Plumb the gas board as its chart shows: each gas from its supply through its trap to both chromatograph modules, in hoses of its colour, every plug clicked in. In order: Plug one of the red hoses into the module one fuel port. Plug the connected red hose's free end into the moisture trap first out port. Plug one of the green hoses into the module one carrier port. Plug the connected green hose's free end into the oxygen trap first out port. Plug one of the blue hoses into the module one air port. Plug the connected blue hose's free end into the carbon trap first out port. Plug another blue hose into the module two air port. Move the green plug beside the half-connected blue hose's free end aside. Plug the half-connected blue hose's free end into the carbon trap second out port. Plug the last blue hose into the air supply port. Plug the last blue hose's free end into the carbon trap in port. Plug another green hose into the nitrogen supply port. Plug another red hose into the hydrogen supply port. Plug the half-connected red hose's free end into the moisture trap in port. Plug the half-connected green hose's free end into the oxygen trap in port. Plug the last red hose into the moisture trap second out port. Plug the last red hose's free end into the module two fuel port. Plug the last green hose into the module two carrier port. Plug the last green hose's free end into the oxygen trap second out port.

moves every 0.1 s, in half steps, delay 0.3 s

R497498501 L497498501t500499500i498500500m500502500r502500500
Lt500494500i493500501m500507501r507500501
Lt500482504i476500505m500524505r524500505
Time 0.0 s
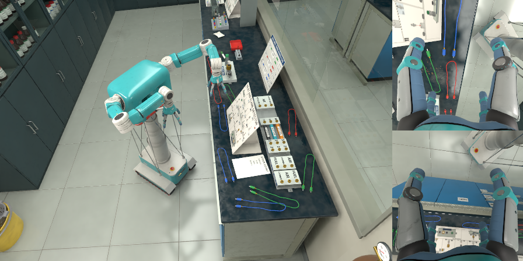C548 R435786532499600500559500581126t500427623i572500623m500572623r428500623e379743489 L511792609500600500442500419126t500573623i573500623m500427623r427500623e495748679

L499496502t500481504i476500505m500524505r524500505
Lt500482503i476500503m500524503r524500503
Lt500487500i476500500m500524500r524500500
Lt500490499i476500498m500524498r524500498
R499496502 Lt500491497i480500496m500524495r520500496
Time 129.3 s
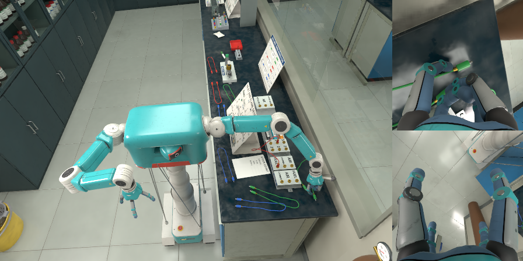C548 R411762382499600501600501505126t500427623i572500623m500572623r428500623e345734395 L640836427509591460536460416000t500484597i520500623m500516572r480500623e585742474

L500474504467526495500
L500476511468528489500
L503466525471528481500
L504466536476526479500
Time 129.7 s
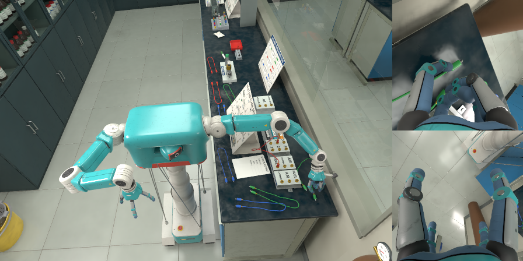C548 R411762382499600501600501505126t500427623i572500623m500572623r428500623e345734395 L640831427502580440521441422000t500484597i520500623m500516572r480500623e585744477

L504500526487518486500
L503542503494508493500
L501554492e502554486
L499540491
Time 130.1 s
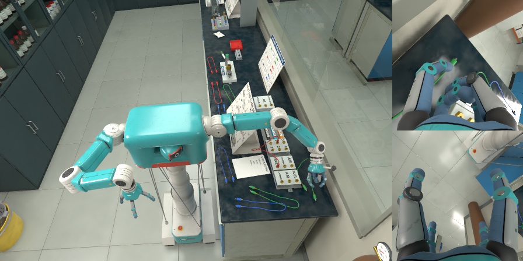C548 R410762382499600501600501505126t500427623i572500623m500572623r428500623e345734395 L641829432500571430501430429000t500484597i520500623m500516572r480500623e585744481

L498518495
hold
hold
L500498500500502500500
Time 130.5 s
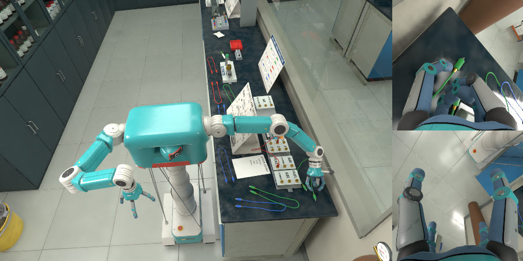C548 R411762382499600501600501505126t500427623i572500623m500572623r428500623e345734395 L641836430500571429501429429000t500484597i520500623m500516572r480500623e585753479

hold
hold
L496500494500498500500
L494504489
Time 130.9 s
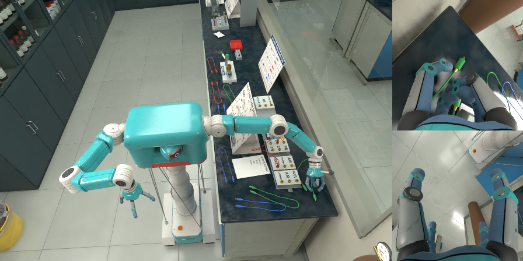C548 R411762382499600501600501505126t500427623i572500623m500572623r428500623e345734395 L641836430500571429500429429000t500484597i520500623m500516572r480500623e585754479

L494510489501498498500
L497514492
L498516495500498500500
L497518497
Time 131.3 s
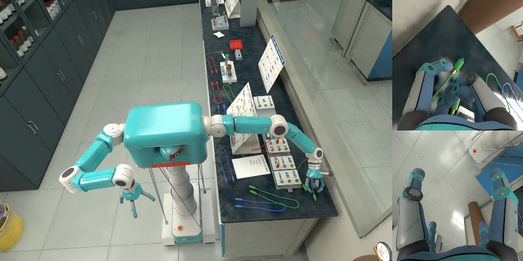C548 R411762382499600501600501505126t500427623i572500623m500572623r428500623e345734395 L640838428501571429501429429000t500484597i520500623m500516572r480500623e585754479

L498516499
L499512502
hold
L499500502
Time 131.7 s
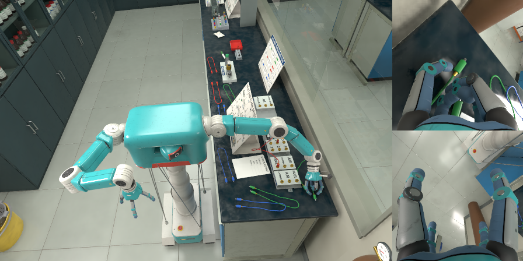C548 R411762382499600501600501505126t500427623i572500623m500572623r428500623e345734395 L640842427501571429501429429000t500484597i520500623m500516572r480500623e585757478

hold
Li501500501
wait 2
L502498501i501500501
hold
Li502500501
Li503500501
